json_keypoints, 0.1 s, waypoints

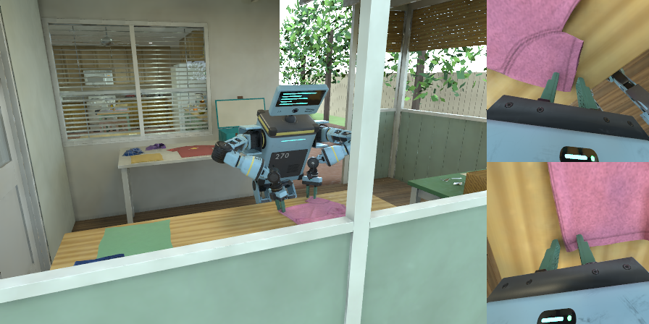R 420 -209 815, 2 22 -98, 98 17 6, 33. L 318 46 815, 15 -11 -98, -81 -58 -6, 34. Base. Camera 1915 -962 1547, -91 32 -26, 34 94 -2
{"right": {"points": [417.4, -235.0, 932.3, 393.8, -213.8, 813.6, 446.1, -204.5, 816.8]}, "left": {"points": [299.9, 59.6, 933.1, 296.3, 30.8, 813.5, 340.2, 62.0, 816.9]}, "base": [0.0, 0.0, 0.000]}

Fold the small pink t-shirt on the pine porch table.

{"right": {"points": [420.8, -233.3, 930.2, 402.2, -210.8, 811.6, 446.7, -202.9, 814.7]}, "left": {"points": [302.9, 60.5, 933.0, 303.5, 34.6, 813.6, 341.4, 61.6, 817.0]}, "base": [0.6, 0.0, 0.000]}
